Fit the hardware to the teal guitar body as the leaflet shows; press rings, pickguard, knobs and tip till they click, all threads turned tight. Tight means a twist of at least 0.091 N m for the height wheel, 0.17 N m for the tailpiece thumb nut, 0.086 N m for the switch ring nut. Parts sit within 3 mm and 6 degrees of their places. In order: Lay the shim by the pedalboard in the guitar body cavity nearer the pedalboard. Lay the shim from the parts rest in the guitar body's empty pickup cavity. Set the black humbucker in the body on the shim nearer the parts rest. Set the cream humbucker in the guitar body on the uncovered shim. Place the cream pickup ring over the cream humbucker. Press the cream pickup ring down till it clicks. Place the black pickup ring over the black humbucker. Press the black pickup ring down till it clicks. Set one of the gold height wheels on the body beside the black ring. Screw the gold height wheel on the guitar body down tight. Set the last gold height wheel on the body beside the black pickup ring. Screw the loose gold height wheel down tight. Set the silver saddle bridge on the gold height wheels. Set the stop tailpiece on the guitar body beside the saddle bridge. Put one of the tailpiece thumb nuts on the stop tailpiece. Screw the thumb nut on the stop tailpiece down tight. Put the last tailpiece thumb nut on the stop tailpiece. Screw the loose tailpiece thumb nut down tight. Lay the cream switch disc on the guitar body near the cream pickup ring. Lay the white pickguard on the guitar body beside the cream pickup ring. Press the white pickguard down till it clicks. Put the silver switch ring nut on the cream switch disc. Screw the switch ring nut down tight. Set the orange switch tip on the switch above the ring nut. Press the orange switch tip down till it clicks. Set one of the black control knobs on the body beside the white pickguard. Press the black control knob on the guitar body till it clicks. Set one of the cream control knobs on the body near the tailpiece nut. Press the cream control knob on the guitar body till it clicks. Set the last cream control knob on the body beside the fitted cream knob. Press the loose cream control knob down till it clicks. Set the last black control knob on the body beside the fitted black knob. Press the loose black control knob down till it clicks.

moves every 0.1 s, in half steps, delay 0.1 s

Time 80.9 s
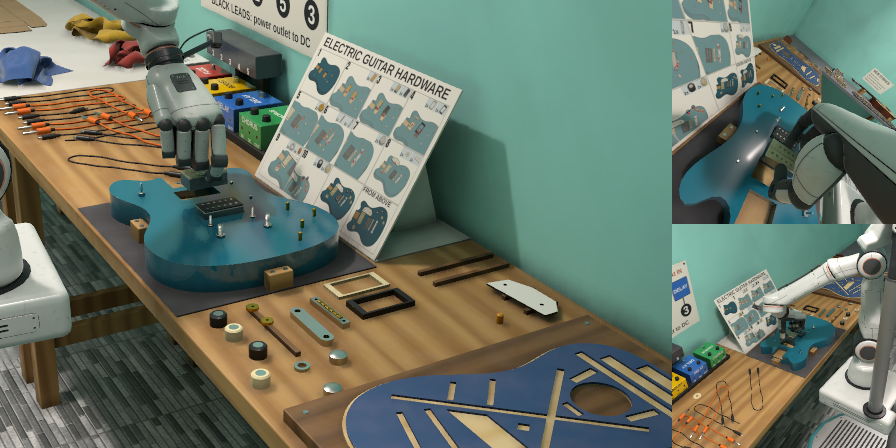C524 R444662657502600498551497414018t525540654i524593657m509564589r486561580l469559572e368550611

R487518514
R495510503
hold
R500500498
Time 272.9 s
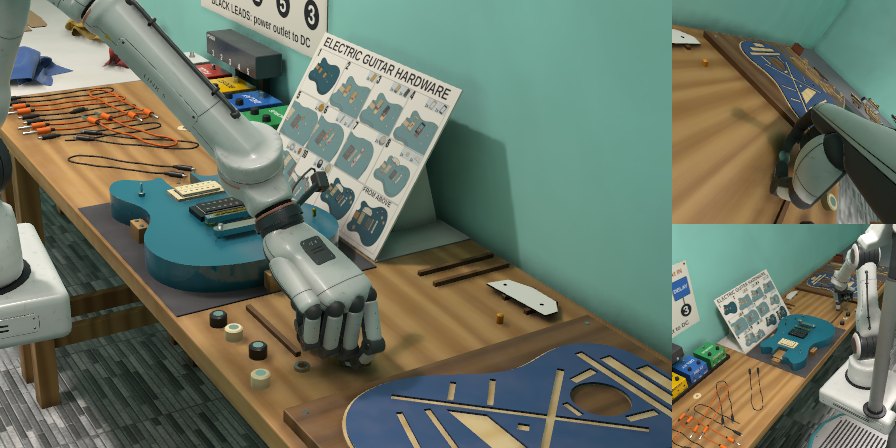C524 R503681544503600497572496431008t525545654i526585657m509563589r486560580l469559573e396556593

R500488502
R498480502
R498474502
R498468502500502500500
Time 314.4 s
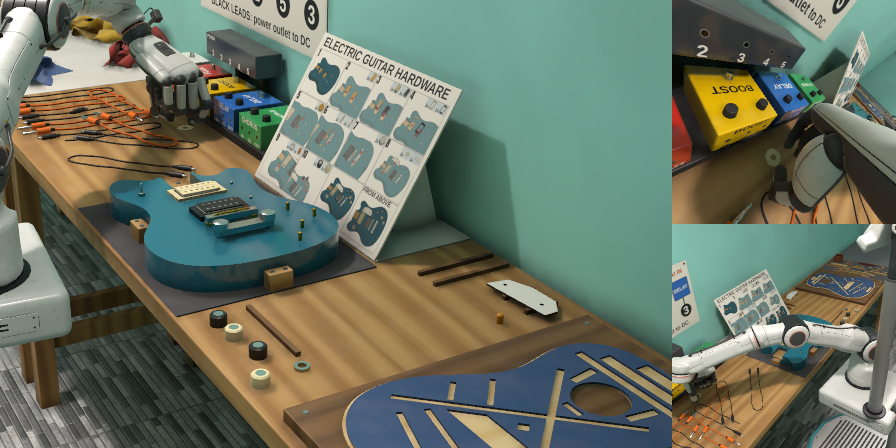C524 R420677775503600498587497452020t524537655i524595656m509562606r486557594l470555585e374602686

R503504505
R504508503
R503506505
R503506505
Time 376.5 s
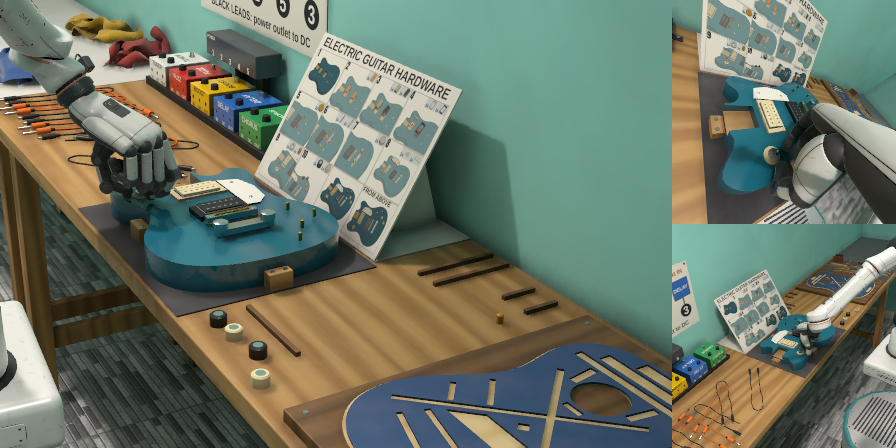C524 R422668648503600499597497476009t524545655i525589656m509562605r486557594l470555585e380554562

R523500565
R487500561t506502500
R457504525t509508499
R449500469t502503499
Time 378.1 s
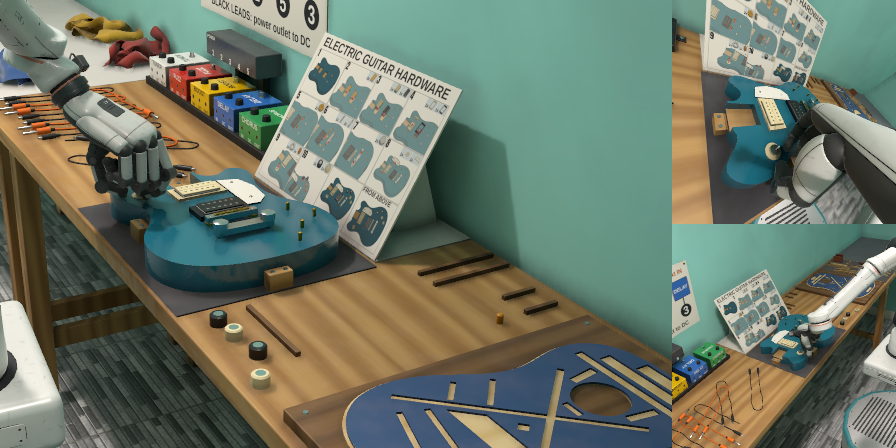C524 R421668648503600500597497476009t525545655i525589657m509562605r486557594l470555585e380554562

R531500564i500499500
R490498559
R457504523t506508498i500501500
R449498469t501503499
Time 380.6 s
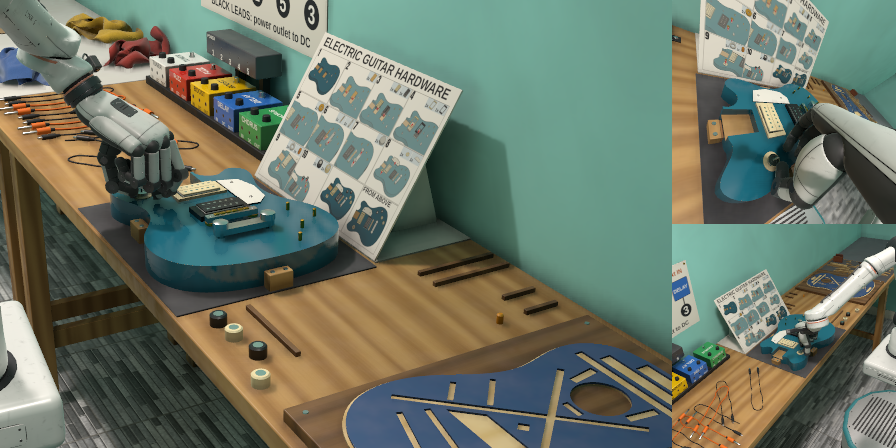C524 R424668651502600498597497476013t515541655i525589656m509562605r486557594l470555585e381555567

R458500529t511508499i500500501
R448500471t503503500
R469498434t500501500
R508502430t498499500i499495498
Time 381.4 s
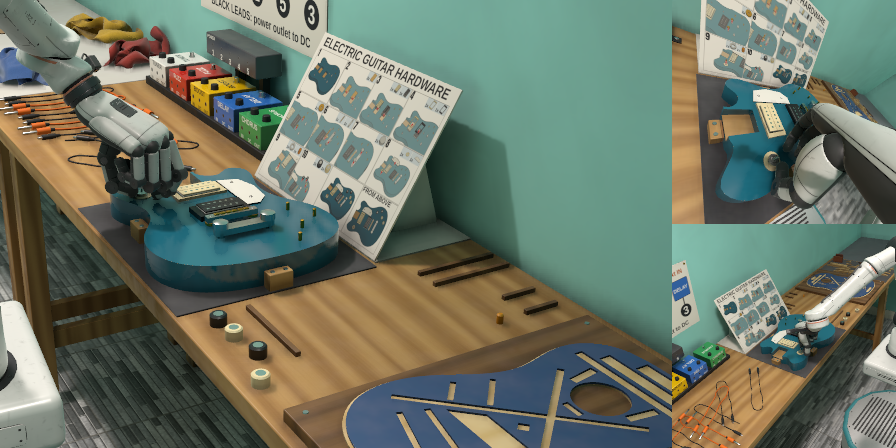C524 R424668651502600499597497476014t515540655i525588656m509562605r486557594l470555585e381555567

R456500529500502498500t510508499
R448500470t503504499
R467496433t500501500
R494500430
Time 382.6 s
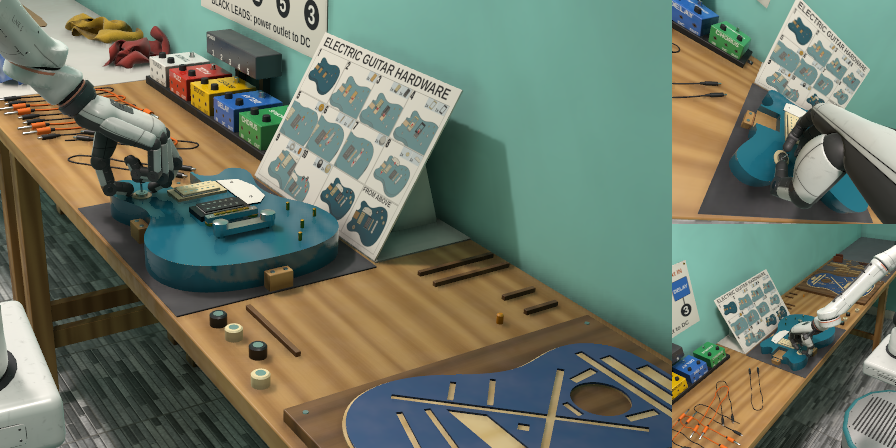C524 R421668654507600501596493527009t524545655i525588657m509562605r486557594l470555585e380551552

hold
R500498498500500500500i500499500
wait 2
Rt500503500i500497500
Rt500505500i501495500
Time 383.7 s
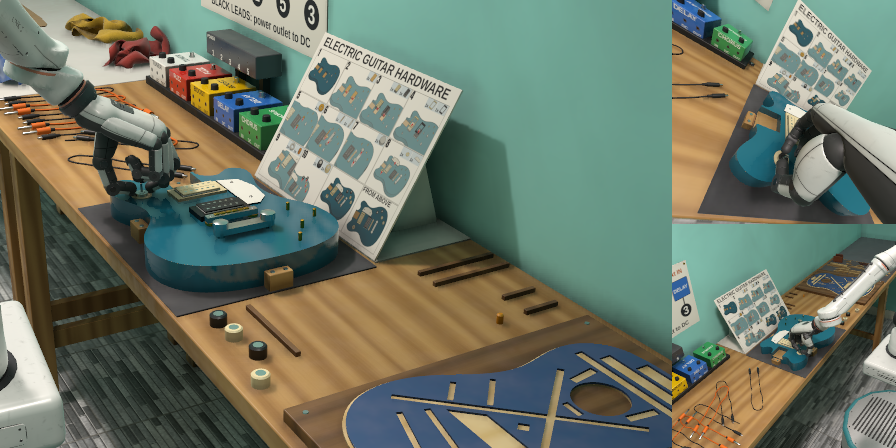C524 R421668654507600502596493527003t524548655i526583658m509562605r486557594l470555585e380551551

Rt502520490i504481488m500499495r500500496l501500496
Rt503523489i505478486r500500496l501501496
Rt503524488i505477485m500500495r500500496l501501496
Rm500500495r500500496l501501496
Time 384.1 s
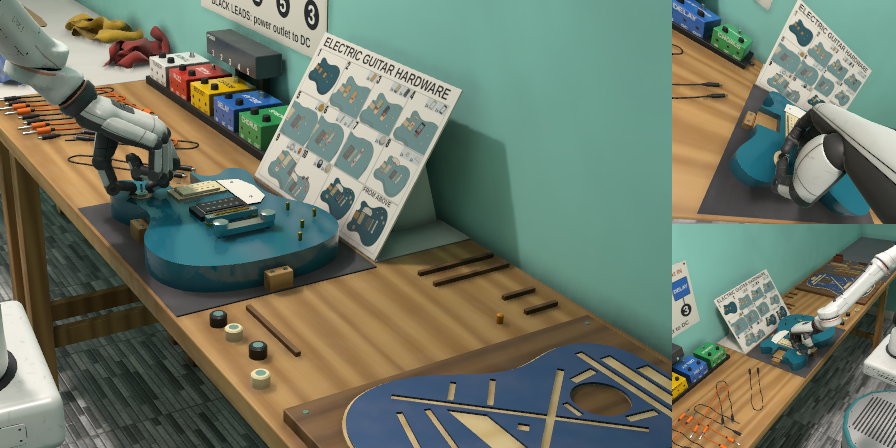C524 R421668654507600502596493527002t525548654i525583657m509561600r486557589l470556580e380551552

Ri505476485m500500496r500501496
Rm500500496r500501496l500501497
R498498498500502500500m500500496r500501496l500501497
R498500500500508500500
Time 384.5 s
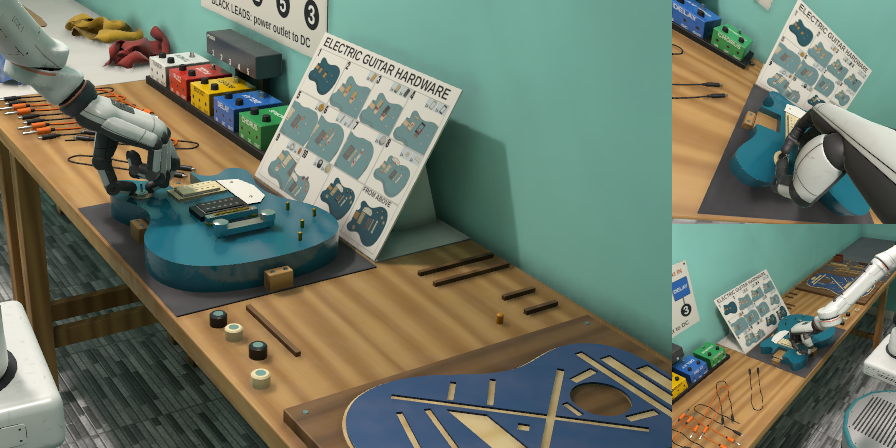C524 R421668653507600502596493527002t525549655i526583658m509561594r486558584l470558576e380551552

R498500500500518500500m500501497r499501497l500501497
R498500500500532500500
R498500500500546500500m500502498r499502498l500501498
R498500500500554500500
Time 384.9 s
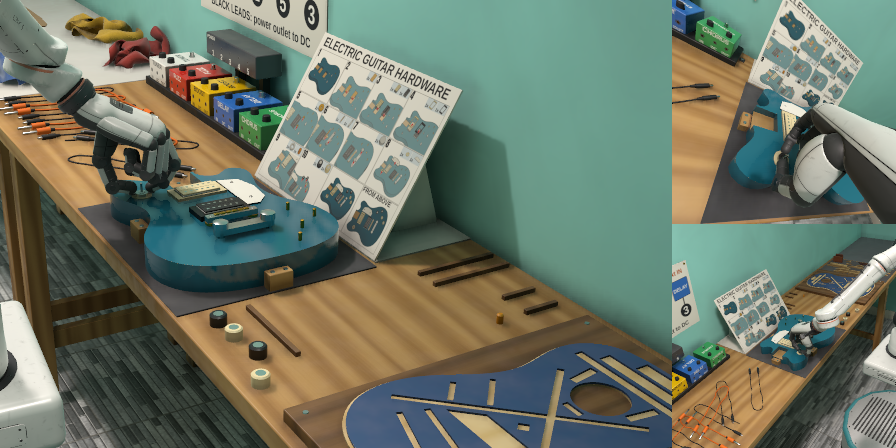C524 R421668653507600501599493509002t524549655i526583658m509562590r486559581l469559573e380553559

R498500500500556500500
R498500500500558500500m500501499r500502499
R498500500500558500500
R498502500500558500500
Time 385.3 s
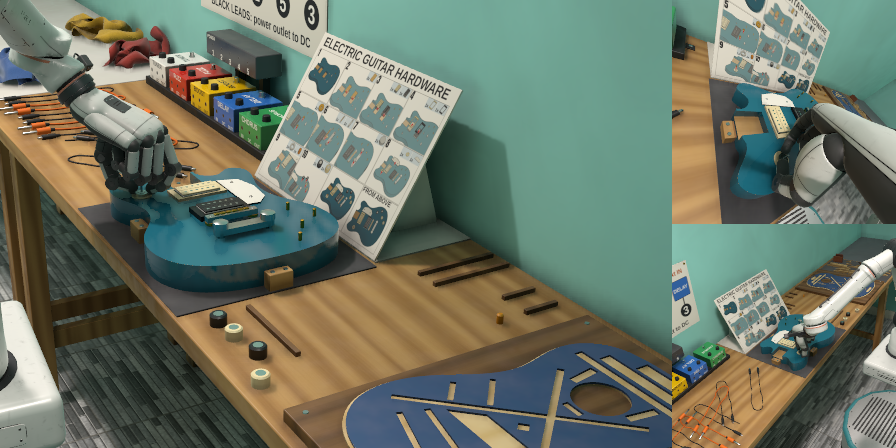C524 R421668653507600498594493468003t524549655i526583658m509564589r486561580l469559572e380557572

R498502500500558502500
R498502500500556502500
R498502500500556500500
R498502500500558500500
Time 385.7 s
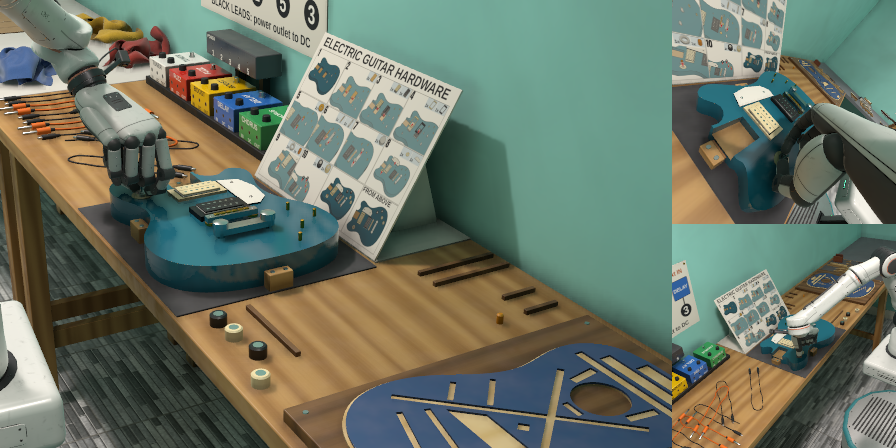C524 R421668653505600496573493432003t524549655i526583658m509564589r486561579l469559572e383564583

R498502500500558502500
R498502500500558502500
R498502500500558502500
R498502498500558500500
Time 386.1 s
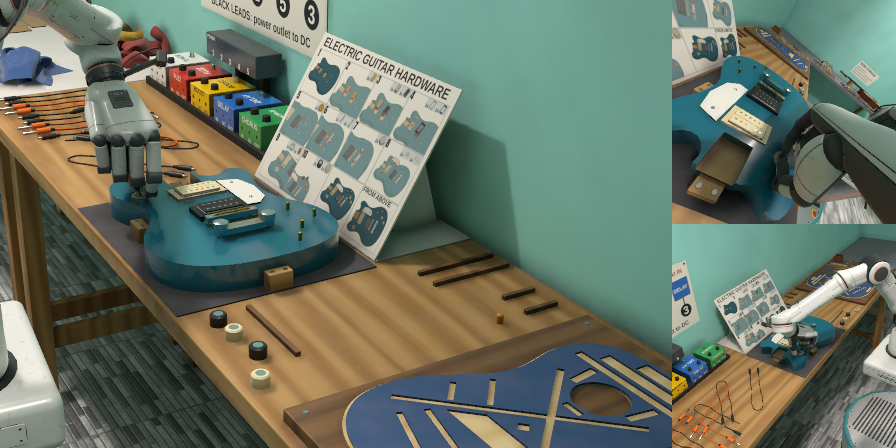C524 R421668654503600494537493407003t523549655i527583658m509564589r486561579l469559572e388571592

R498502498500558500500
R498502500500558502500
R498502500502558502500
R498502498502558500500
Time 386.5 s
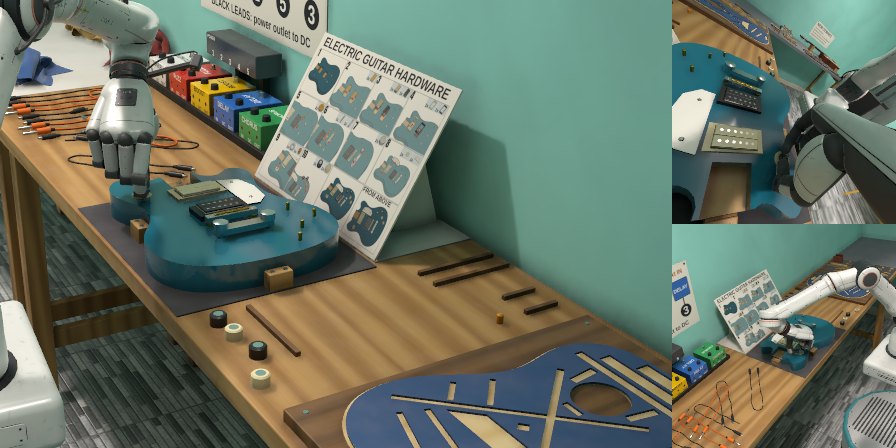C524 R420668654500600493495493400003t523549655i527583658m509564589r486561579l469559572e394576596

R498502498500556500500t506524487
R500502500500558502500
R500502500502556502500
R500502498502542502500
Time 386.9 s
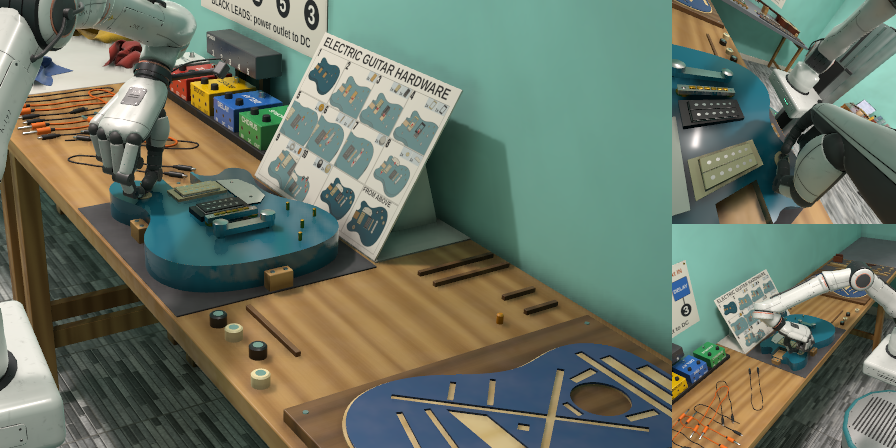C524 R420668654497600493455493411003t522549655i527583658m509564589r486561579l469559572e401578596

R498502498502530500500
R498502500500522500500
R500498498500496500500
Rt510524487i504476485
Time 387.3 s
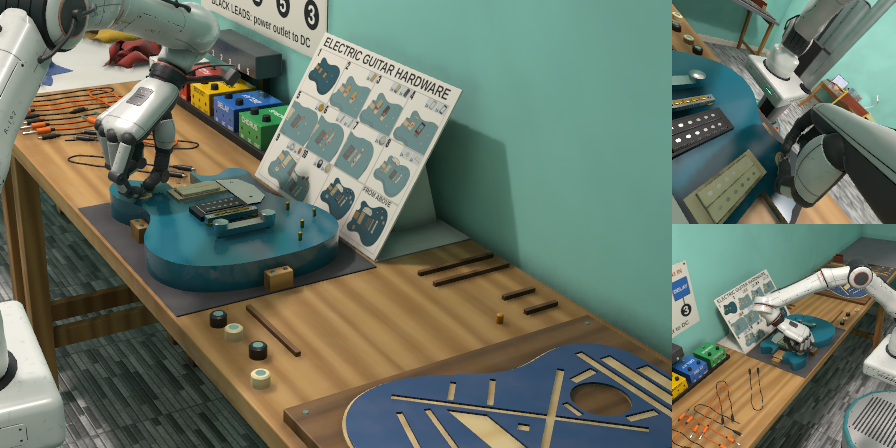C524 R421668654496600494439493421003t520549655i527583658m509564589r486561579l469559572e402577595

hold
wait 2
Rt507517492i503483491
Rt502505498i501495498
Rt500499500i500501500
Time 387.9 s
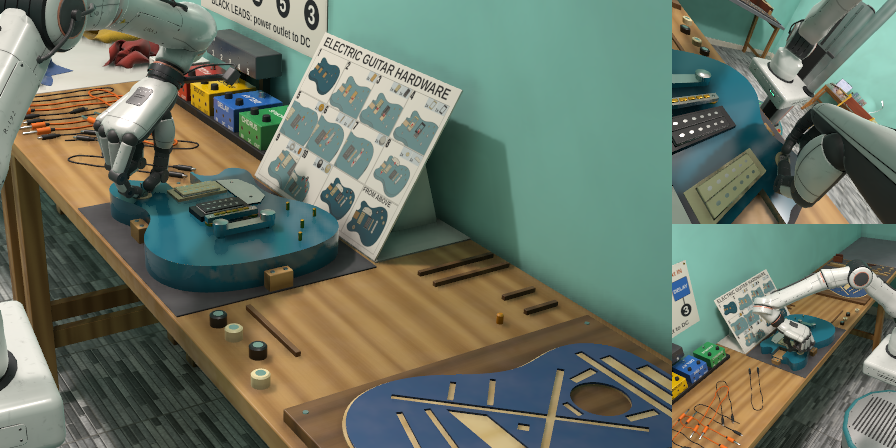C524 R421668653496600494444493417003t521549655i525583658m509564589r486561579l469559572e402577595

Rt500498500i500502500
Rt500497500i500502500
R498498498500500500500t500496500i499504500m500499502r500499501l500499501
Rt502497500i499505499m500499508r500497504l501498505
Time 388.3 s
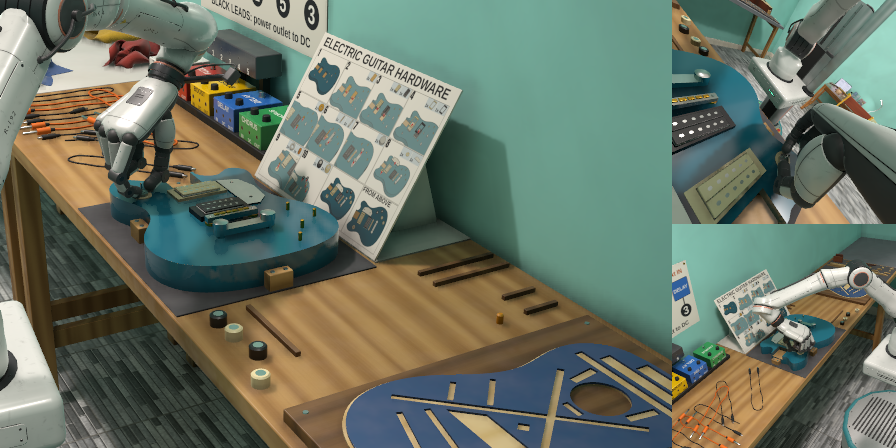C524 R421668654496600494443493418006t521547655i525585658m509564589r486561579l469559572e402577595

Rt503498500i500503499m500497510r500498504l501496506
Ri500501499m500498510r500498509l501498507
Rt501500500m499500508r500500506
Rt501501500r500499503l501500503
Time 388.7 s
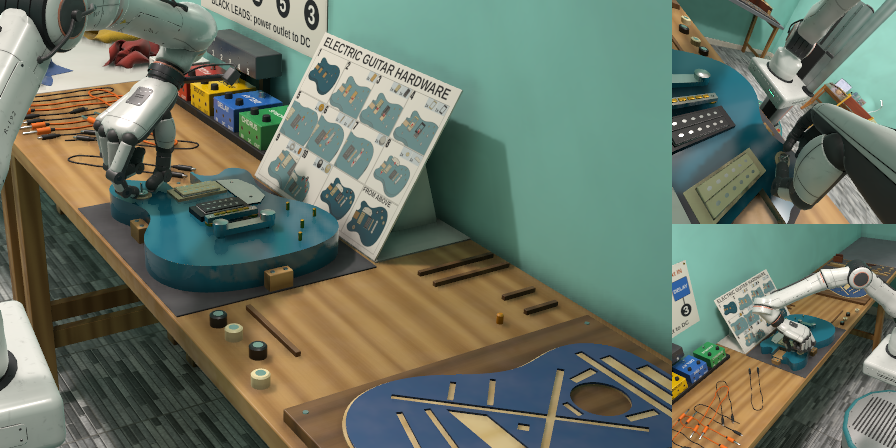C524 R421668654496600494444493418009t524544655i525589657m509561601r486558587l469555579e402577595

Rm500501503r500500503l501500502
Rm500500502l501500503
Rr500500503
Rr500500502l500500502
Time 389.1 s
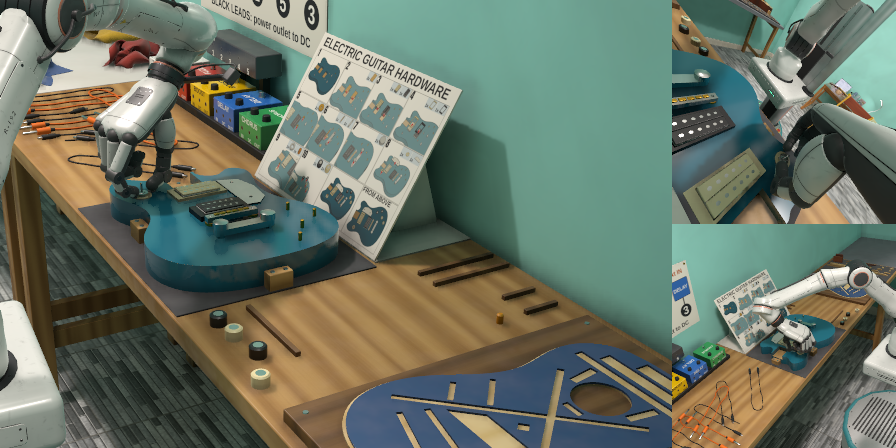C524 R421668654496600494444493418009t524545655i525589657m509562605r486558592l470555583e402577595

Rr500499502
hold
hold
R498498498
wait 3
R498488498
R498478498
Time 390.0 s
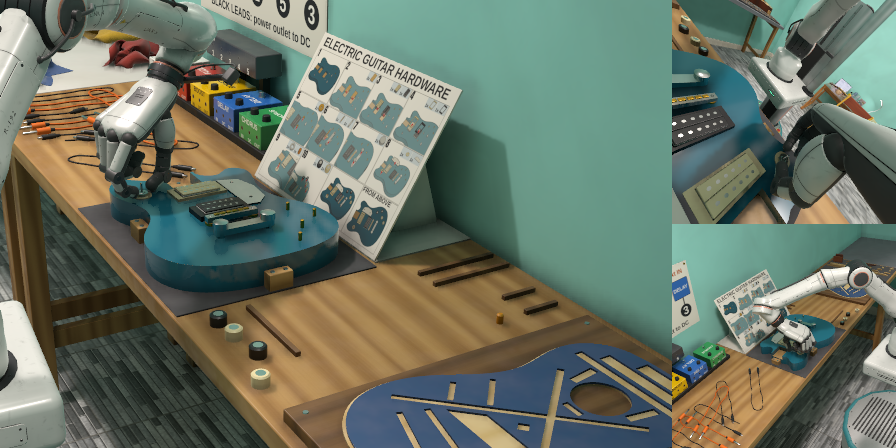C524 R420667654496600494444493418009t524545655i525589657m509561605r486557594l469555584e402577595

R498468498
R501466496t500502500i500497500
R514472488500496500500t501504498i501495498m500500499r500500499
R530482477500490500500t500501500i500498500m500501500r500500501
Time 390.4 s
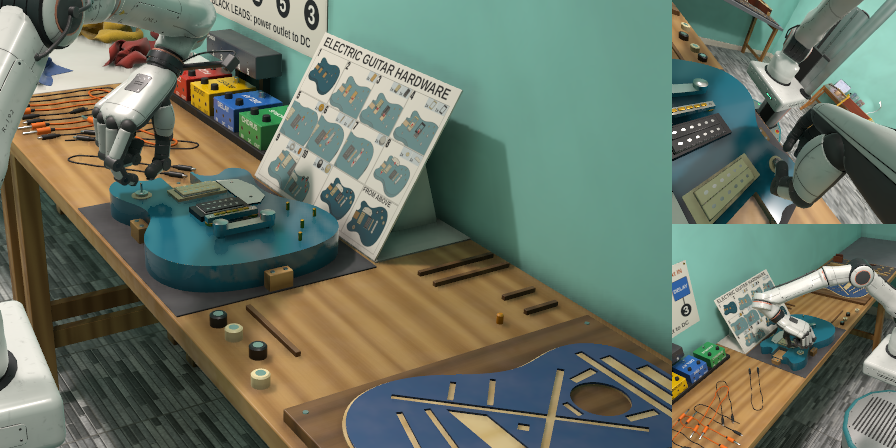C524 R422661653497600494445493417006t525547654i525587657m509561605r486557593l469555584e402575593

R559490456500484500500t501504498i501495498m500500499r500500499l501500499
R585492434500480500500t501509497i502491496m500500496r500500496l501501497
R599492422498478500500t500499500i500499500m500500501r499500500l501500500
R602494419498476500500t499496502i499504502r500500502l500500502
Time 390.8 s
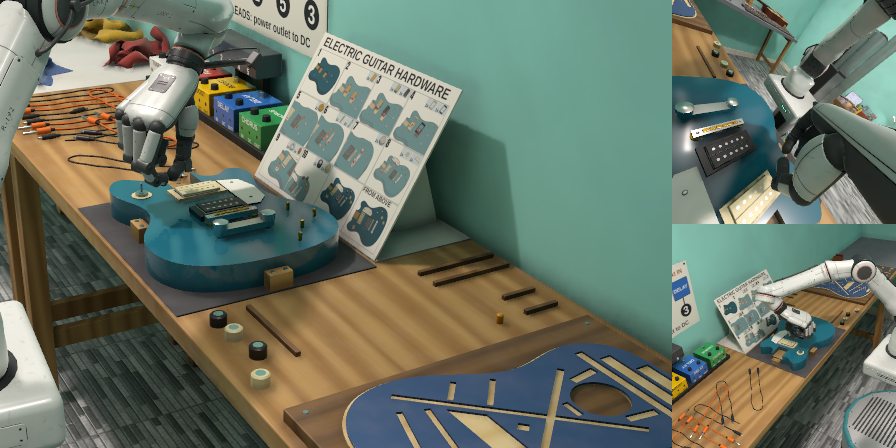C524 R438659641497600494457493410000t525553652i527580654m509561602r486557591l470556582e405572587

R604496419498474500500
R604498419498474498500
R604498419498476498500
R604498419496474497500
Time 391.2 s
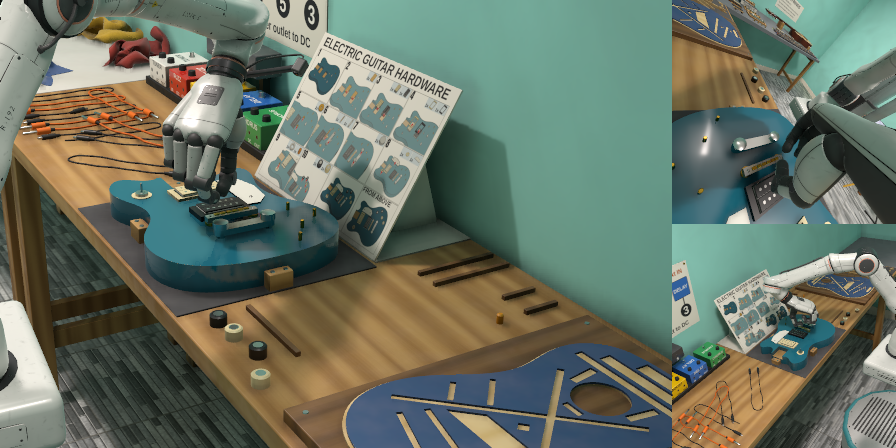C524 R460659624497600494474494404005t524547654i525586656m509562605r486557594l470556585e410568579

R606500419496474497500
R605500421499474496500
R605500423499474496500
R607498422499472496500
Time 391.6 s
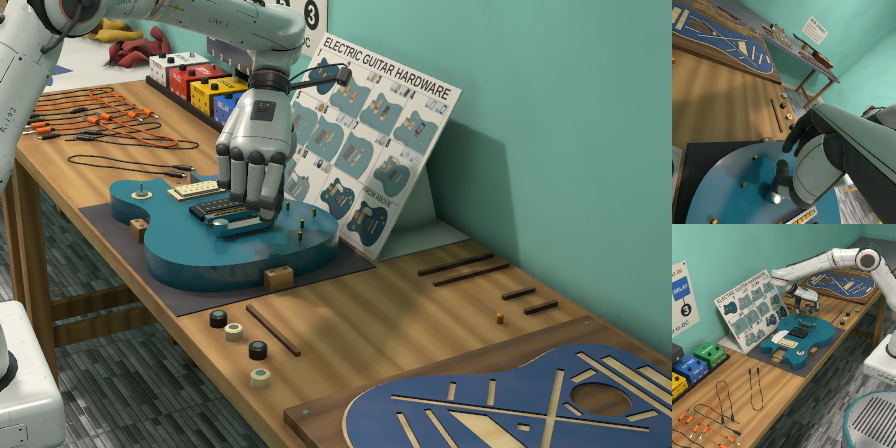C524 R483659607498600493494493400005t524547654i525586656m509562605r486557594l470556585e414566573

R609500424498472498500
R609502426498472498500
R612504428499472496500
R612504432501474496500
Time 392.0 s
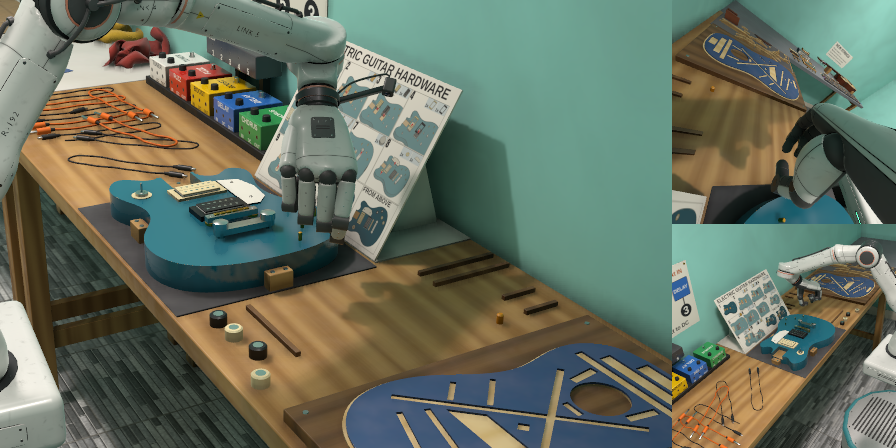C524 R507660592499600493515493401005t524547654i525586656m509562605r486557594l470556585e420567568

R613506435501474496500
R617508437499474496500
R618512444499474496500
R617516448501474496500
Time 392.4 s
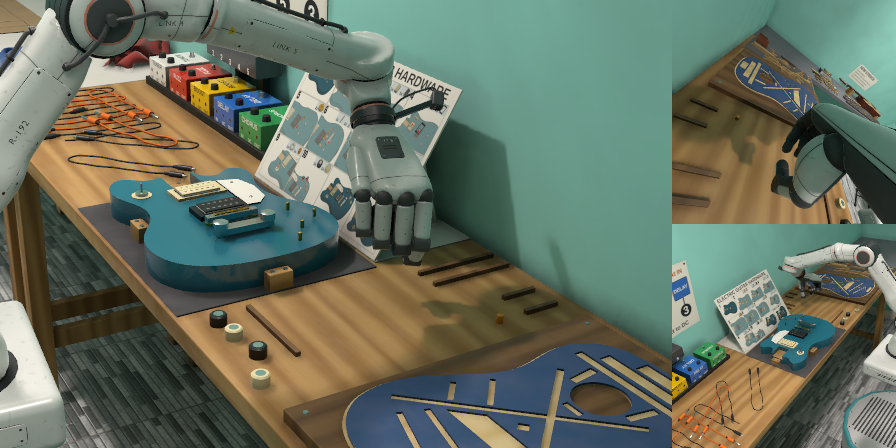C524 R532662579500600492533493406005t524547654i525586656m509562605r486557594l470556585e430572564

R616524456501476496500
R608532464501478494500
R583540480501482494500
R557542490501486494500
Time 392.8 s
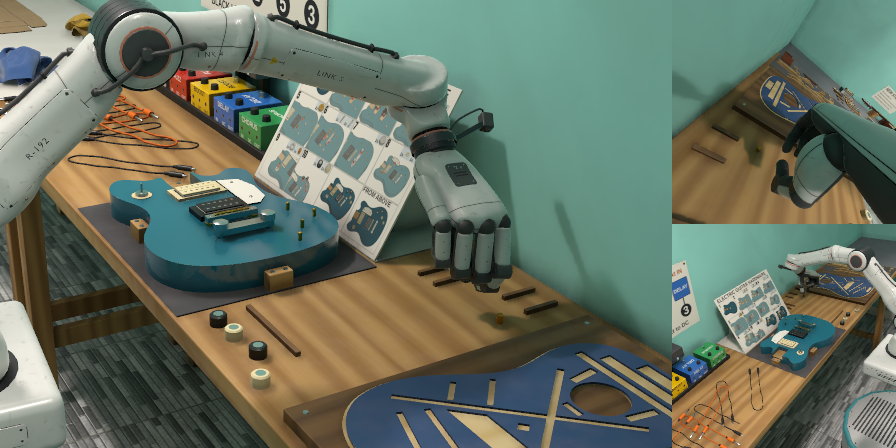C524 R554669571501600493548493412005t524547654i525586656m509562605r486557594l470556585e441581562

R531536497501490494500
R512526500
R502512500501498496500
hold
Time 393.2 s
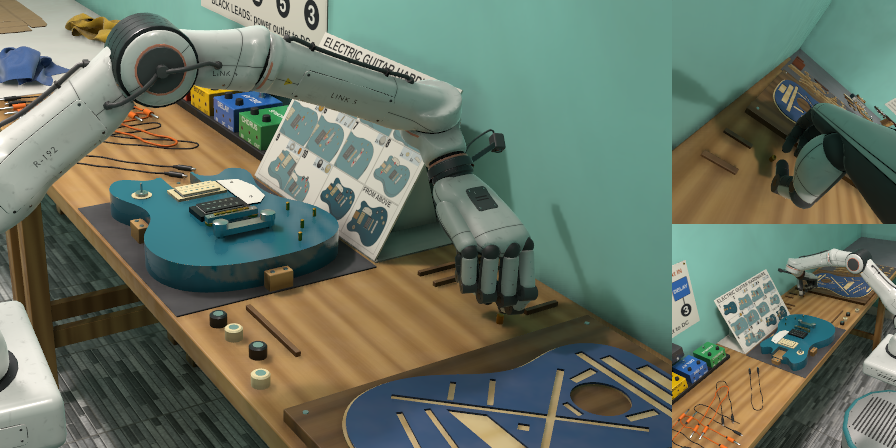C524 R558675571503600493551493415005t524547654i525586656m509562605r486557594l470556585e443584562

hold
hold
R500500500500500500500
hold
R500502500
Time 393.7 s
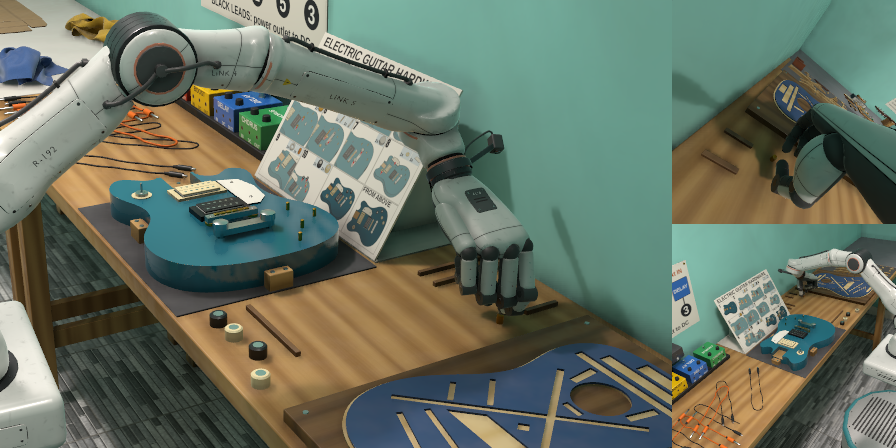C524 R559675571504600493551492415005t524547654i525586656m509562605r486557594l470556585e443584562

R502504500
R504506501
R504508501
R502508500
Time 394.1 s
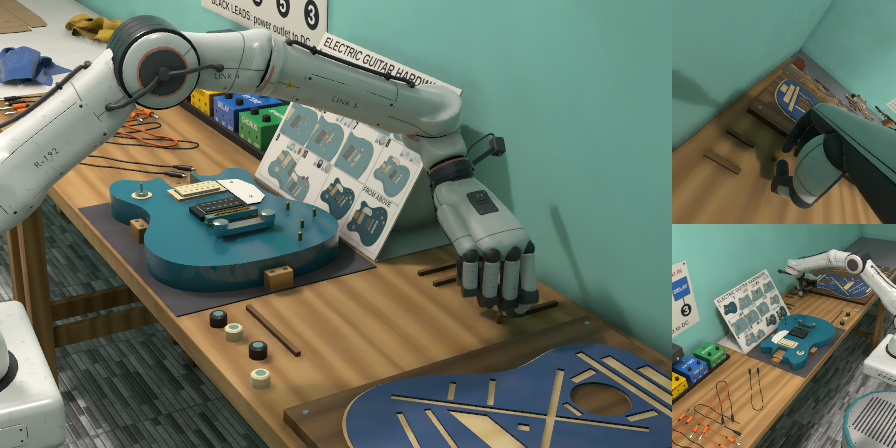C524 R559676572504600493551492415005t524547654i525586656m509562605r486557594l470556585e444586563

R502510500
R502510500
R502510500
R502508500
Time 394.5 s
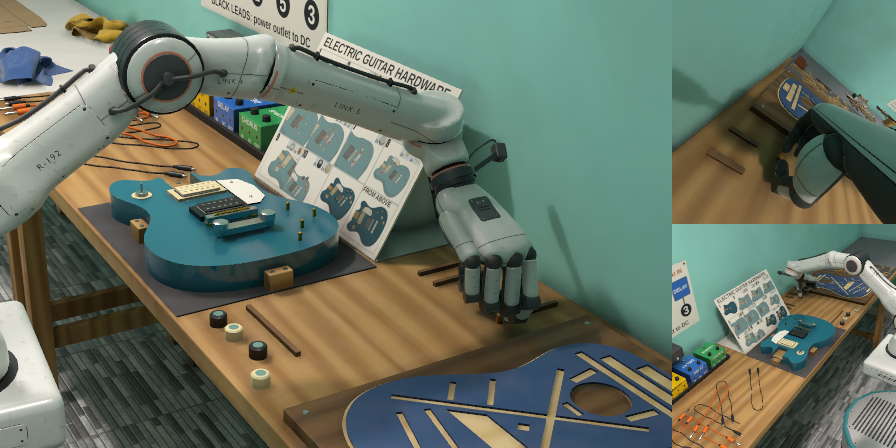C524 R560679572504600493552492415005t524547654i525586656m509562605r486557594l470556585e445587563

R500508500
R498508500
R498510500
R498510500
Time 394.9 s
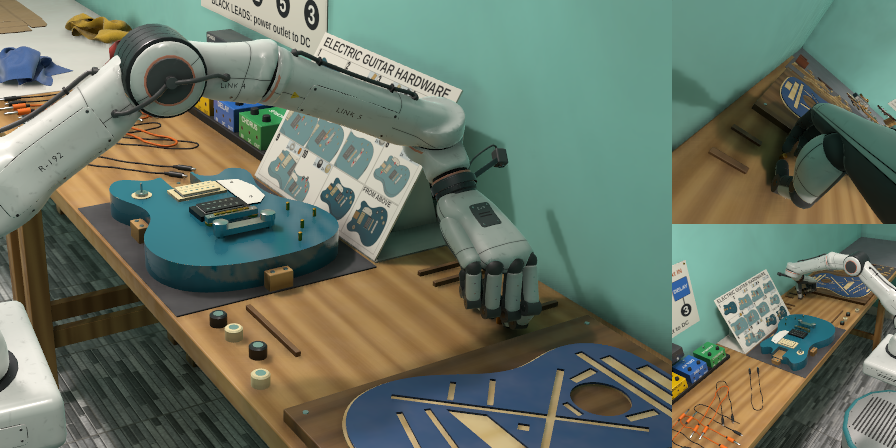C524 R560680572504600493551492415005t524548654i525586656m509562605r486557594l470556585e446588563

R498498498
R498496498
Rt500499501
hold
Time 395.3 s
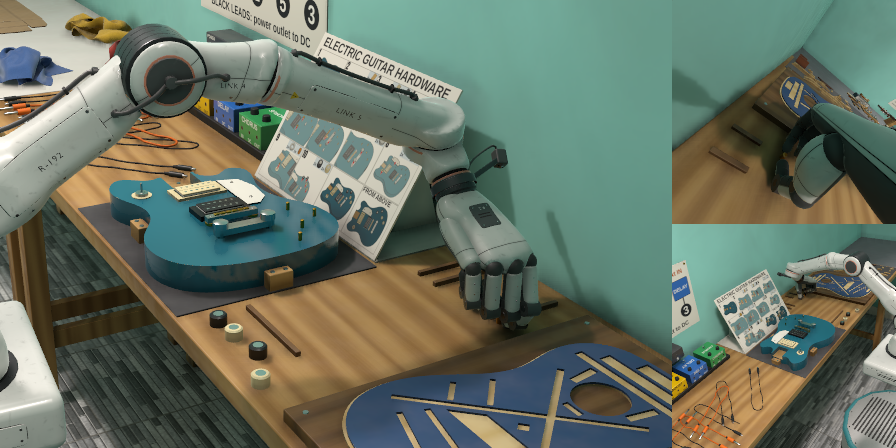C524 R560680572504600493551492415005t524547654i525586656m509562605r486557594l470556585e446588563

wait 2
Rt500503500i500498500
Rt500505500i500495500
hold
Rt500503500i500495500
Rt500503500i501495500
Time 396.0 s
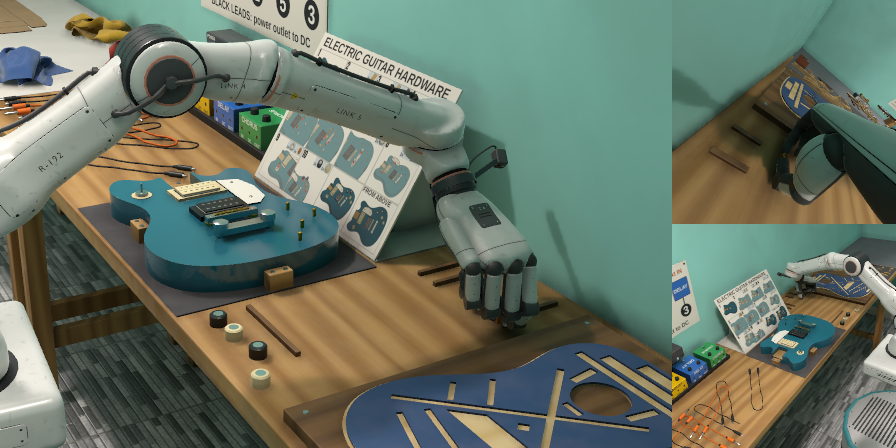C524 R560680572504600493551492415000t524552654i526581657m509562605r486557594l470556585e446588563

Rt500498500i500499500
R498500500t500500499i500498498m500500498r500500498l500500498
Rt500501498m500499495r500500496l501500496
Rt501504499i501497499r500500496
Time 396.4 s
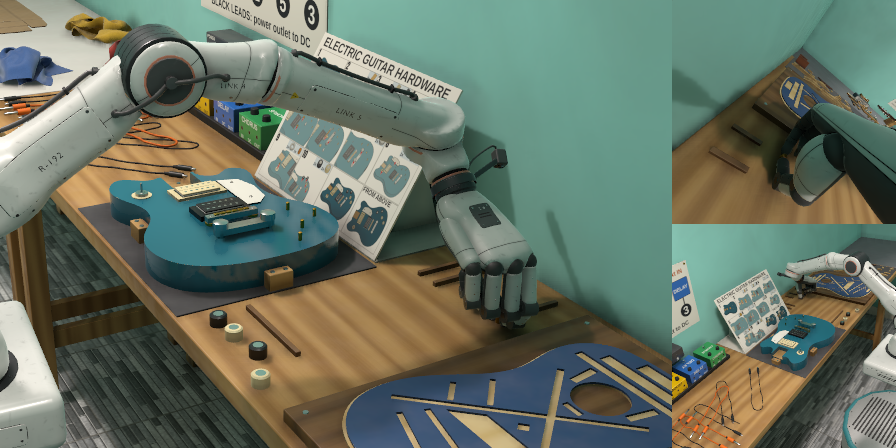C524 R560681572504600493551492415000t524551654i526580656m509561603r486557592l470556583e446588563

R500500498m500500495r500500496l501501496
Rm500500496r500500496l500501496
R498502498t500502500i500498499m500500496r500501496
Rm500501497l500501497
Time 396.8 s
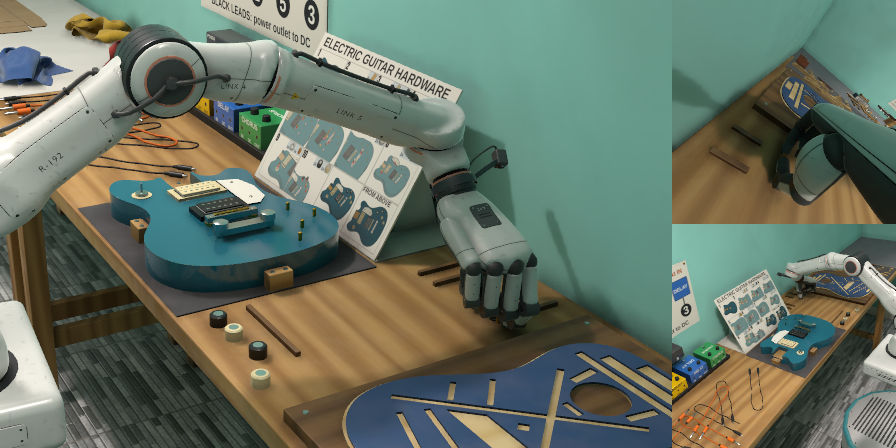C524 R561681572504600493551492415000t524552654i526580657m509561597r486557586l470557578e446588563

Rr499502498
hold
hold
R498500500
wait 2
R498494498
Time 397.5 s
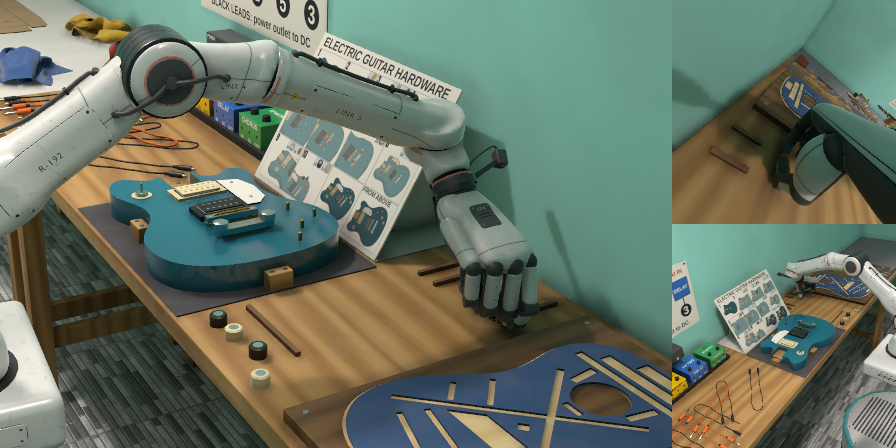C524 R561681572504600493551492415000t524553654i526580656m509562595r486559585l469558576e446588563

R498488498
R498480498
R498474500
R494466499t501503499i500497499m500501499r500501499
